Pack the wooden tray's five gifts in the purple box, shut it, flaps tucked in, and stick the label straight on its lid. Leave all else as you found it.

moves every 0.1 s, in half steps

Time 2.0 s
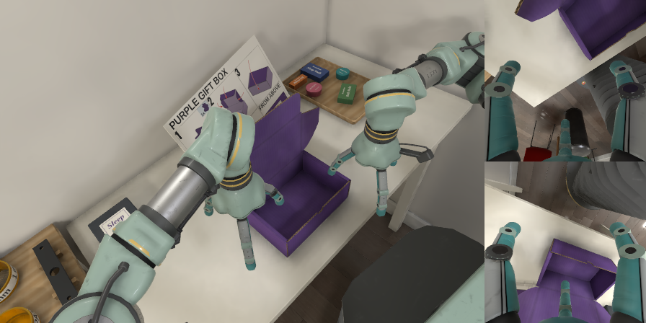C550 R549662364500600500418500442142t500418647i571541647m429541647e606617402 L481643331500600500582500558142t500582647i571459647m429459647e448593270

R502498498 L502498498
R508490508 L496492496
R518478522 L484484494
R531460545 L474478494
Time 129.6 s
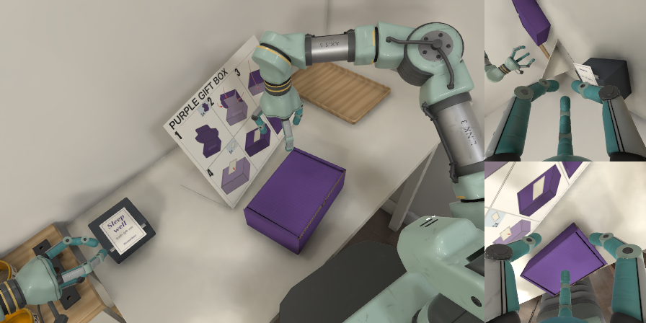C550 R504657403503600505595499468080t500452647i542524647m459524647e571597384 L397662329561541568470591472023t500520647i517490647m483490646e408642236

R532496513500516500500t500512500i490494500m510494500 L520524494510472508500
R536496517500518502500t500508500i493496500m507496500 L524528496510472508500
R538496519502518502500t500506498i492496498m508495498 L526534498510474508500
R536498519502518500500t500503500i497499500m502498500 L530552504508482504500
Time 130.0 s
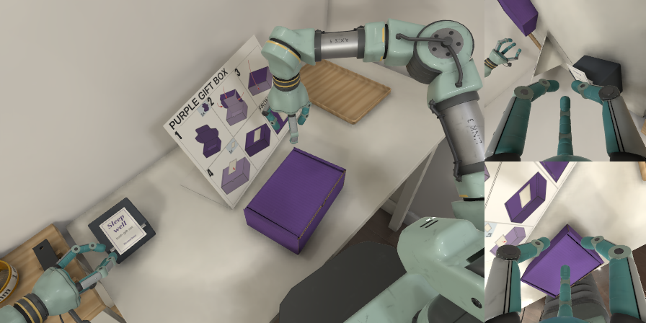C550 R509657406503600505592499460057t500464647i532518647m468519647e576597385 L400667329548539579470591472023t500520647i517490647m483490646e411645222

R536498517500518500500t500504499i495497499m505497499 L530566510506490500500
R534498517500518500500t500512498i487492496m513492496 L520558520
R536496519500520500500t500501500i498498500m503499500 L506536530
R536496519500520500500t500508498i489494497m511494497 L497514536
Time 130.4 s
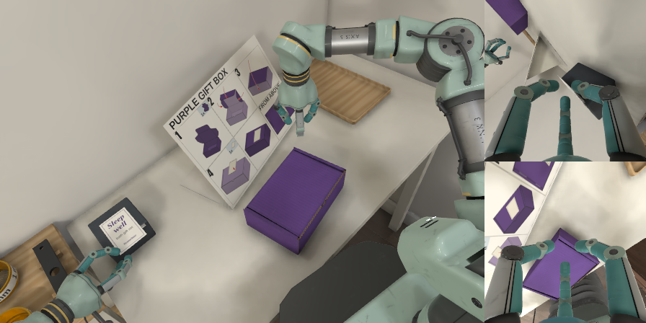C550 R515657410503600505586500448035t500473645i522512644m478512644e581597386 L404678333542537583471592474023t500520647i517490647m483490646e412648222

R536496517500518500500t500495502i506504503m494504503 L493504536
R532498513502514500500 L492498528
R524496508502512500500 L494496522
R514496504
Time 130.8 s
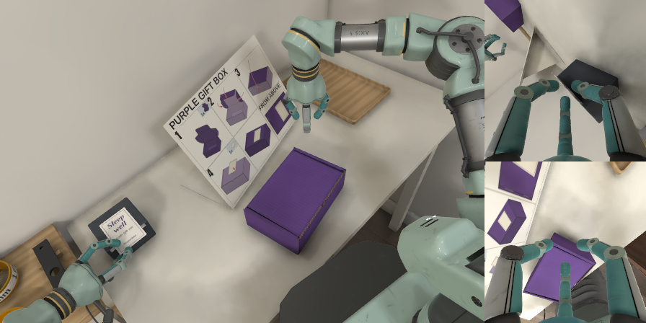C550 R521656413504600505580500440046t500469647i526515647m474515647e585597386 L402679338543537583471592474023t500520647i517490647m483490646e410648227

hold
R504498500 L502498500
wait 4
L504496500
L504494500
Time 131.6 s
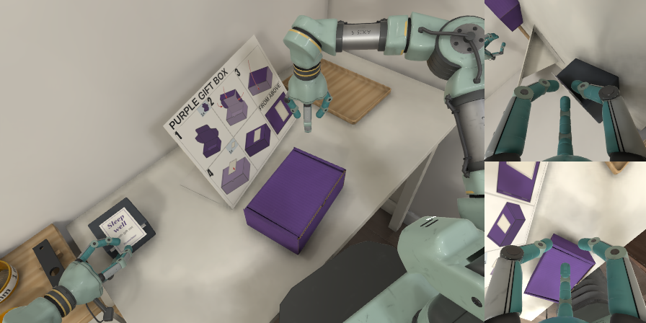C550 R521656413504600505579500439048t500468647i527516647m473516647e586597386 L402679339542537583471592474023t500520647i517490647m483490646e410649228

hold
hold
hold
Lt500496500i496502500m503502500
L502498498t500495500m504502500
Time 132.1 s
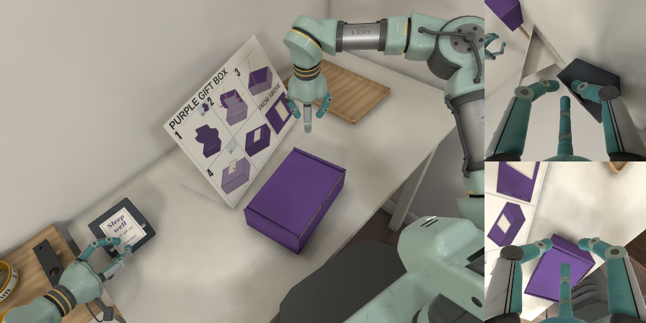C550 R521656413504600505579500439048t500468647i527516647m473516647e586597386 L402678339542537583471592474020t500518647i516491647m484491647e410648228

L500498498t500495500i496502500m504502500
Lt500495500i495503500m504502500
Lt500495500m504503500
L502498500t500495500i495503500m504503500
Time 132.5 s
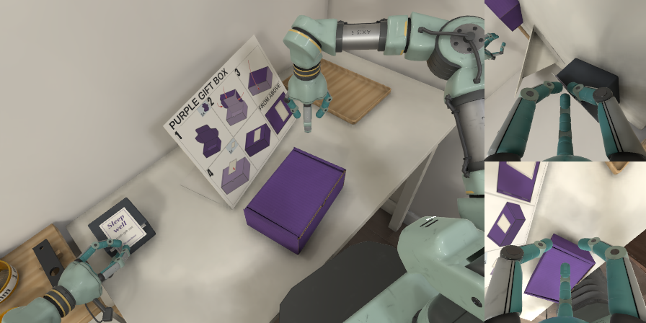C550 R521656413504600505579500439048t500468647i527516647m473516647e586597386 L401679339542537583471592474009t500512647i511494647m489494647e410649228

L500498500t500495500i495503500m505503500
Lt500495500i495503500m505502500
Lt500500499i495504500m505503500
Lt500497498i496503497m503502498
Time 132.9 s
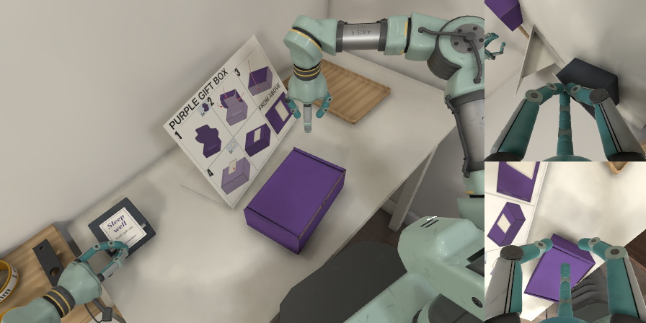C550 R521656413504600505579500439048t500468647i527516647m473516647e586597386 L401679339542537583471592474002t500510647i508495648m493495648e410649228

Lt500493496i492506494m507505495
Lt500488494i488509490m511507491
L502490498t500488494i488509491m512508491
L502480498i487509491m513508491
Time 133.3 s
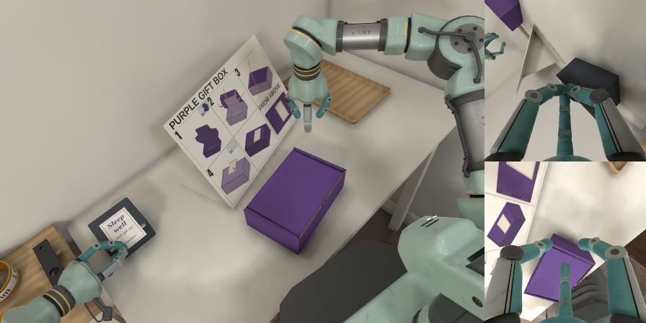C550 R521656413504600505579500439048t500468647i527516647m473516647e586597386 L401678339543537583471592474000t500508646i506495646m494496646e410649228

L502460498t500490495
L506442498498500504500
L524432508498502504500
L546434523496506504500
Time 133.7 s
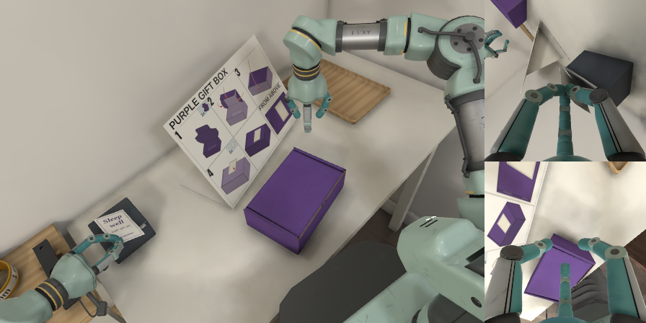C550 R521656413504600505579500439048t500468647i527516647m473516647e586597386 L403669340542539582469591473000t500507646i506495646m494496646e410646228

L575446541498508504500
L595460554498510502500e493478538
L609470560500510502500
L613472560500510500500
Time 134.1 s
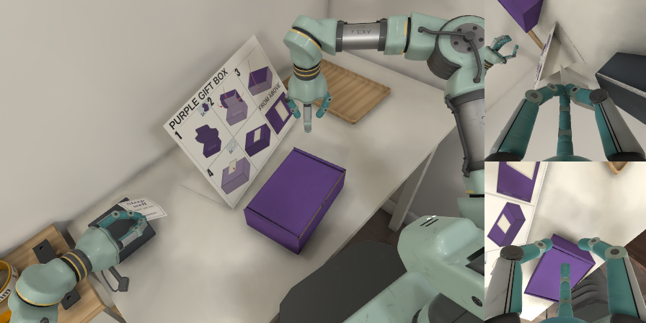C550 R521656413504600505579500439048t500468647i527516647m473516647e586597386 L419662350547540579467590474000t500507646i506495646m494496646e409642233

L613476560500510500500
L613476560500512500500
L613480560500512500500
L615482560500512500500
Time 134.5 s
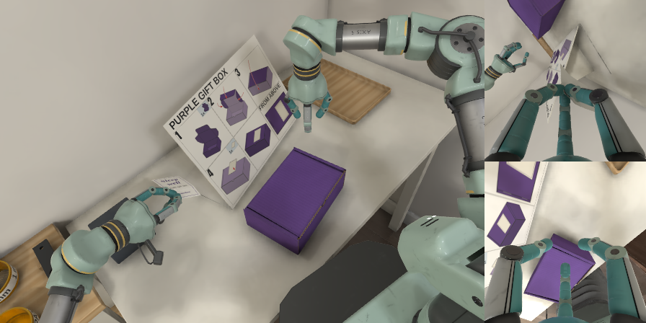C550 R521656413504600505579500439048t500468647i527516647m473516647e586597386 L440659361552540575465590476000t500507646i506495646m494496646e407639245

L615488562500510502500
L615490562500510502500
L613494562500510500500e512468596
L613496560500512500500
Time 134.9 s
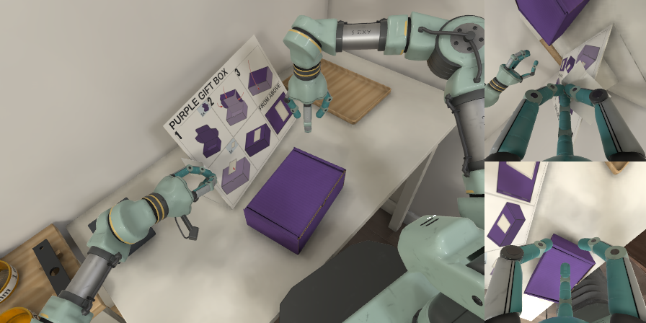C550 R521656413504600505579500439048t500468647i527516647m473516647e586597386 L460658373557541571463590478000t500507646i506495646m494496646e408634260

L613498560500512500500
L615498560500510502500
L613498562500510500500
L613498562500510500500
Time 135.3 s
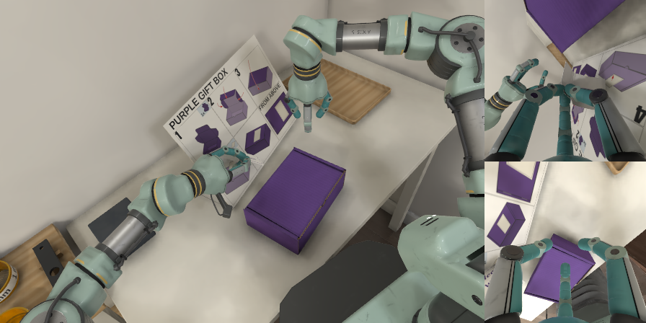C550 R521656413504600505579500439048t500468647i527516647m473516647e586597386 L480658384562541567461590480000t500507646i506495646m494496646e413628279

L613500560500510500500
L611498558502510502500
L593496547502508502500
L571496537502506500500
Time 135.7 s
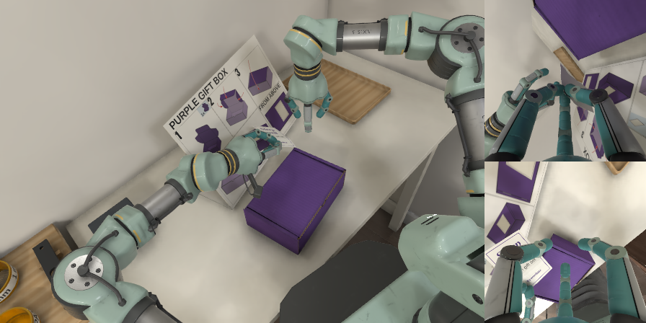C550 R521656413504600505579500439048t500468647i527516647m473516647e586597386 L499658395565542563459590483000t500507646i506495646m494496646e422623297

L540496519500504500500
L518498506
hold
hold
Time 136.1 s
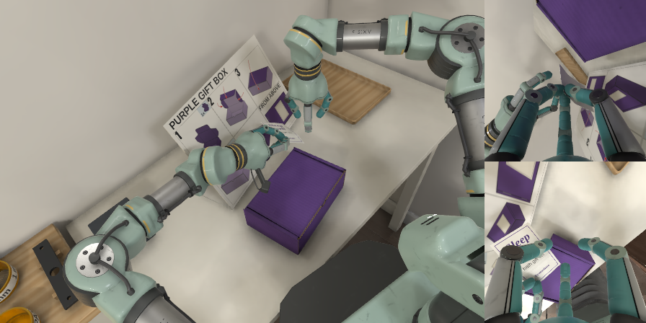C550 R521656413504600505579500439048t500468647i527516647m473516647e586597386 L502658397566542562459590483000t500507646i506495646m494496646e426623301

hold
hold
hold
L500498496
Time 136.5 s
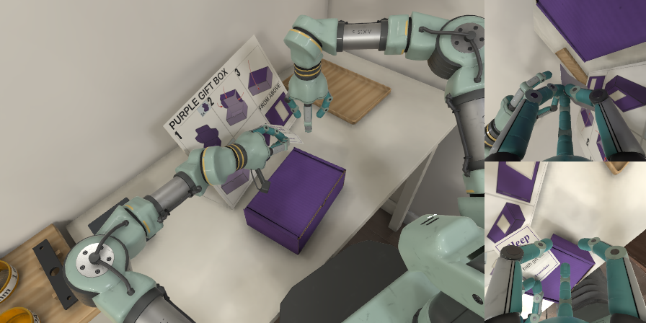C550 R521656413504600505579500439048t500468647i527516647m473516647e586597386 L502658397566542562459590484000t500507646i506495646m494496646e425623301

L498498496
hold
hold
hold
hold
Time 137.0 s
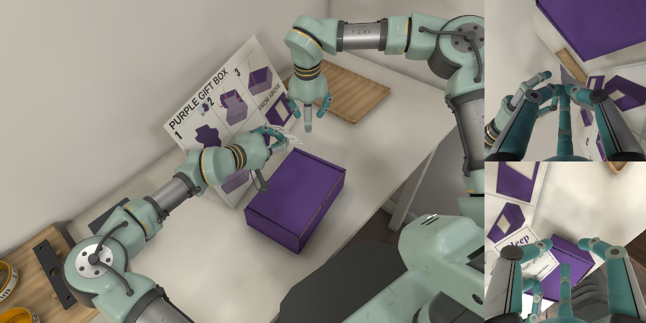C550 R521656413504600505579500439048t500468647i527516647m473516647e586597386 L502658397566542562459590484000t500507646i506495646m494496646e425623301

B496495506
B490487516
B483478527
R510494496500500502500 B476469537
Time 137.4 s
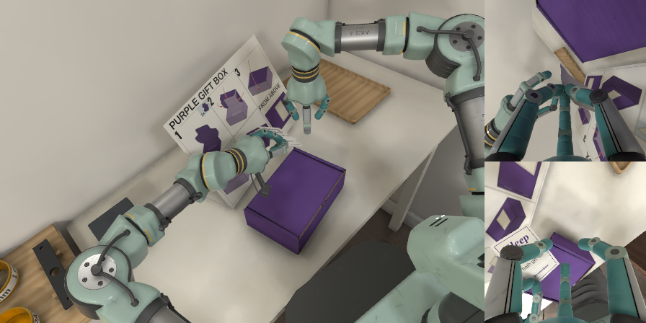C550 R520656411504600505582500442048t500468647i527516647m473516647e587597387 L502658394564541565460590482000t500507646i506495646m494496646e430623295

B471461547
B467454554
B463449559
B461446563
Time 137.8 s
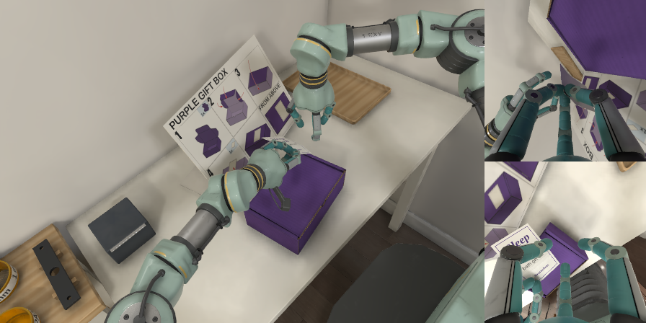C550 R523656404503600506590500456048t500468647i527516647m473516647e593597390 L508658384553541574463590476000t500507646i506495646m494496646e451623276

B461446565
B462447564
R500500500 B464449561
B467453555
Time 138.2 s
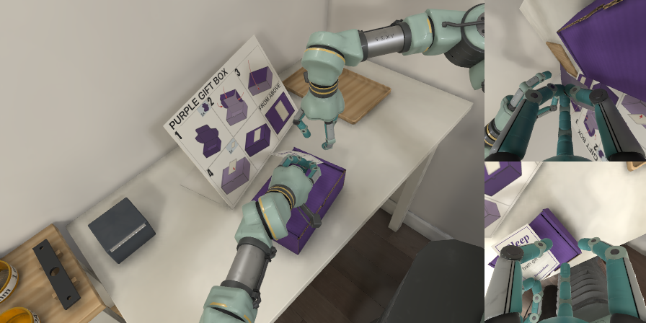C550 R527656397502600506596500471048t500468647i527516647m473516647e597597395 L514658375540541582468590470000t500507646i506495646m494496646e480623257

B470459548
B475467539
B482476529
B489485518
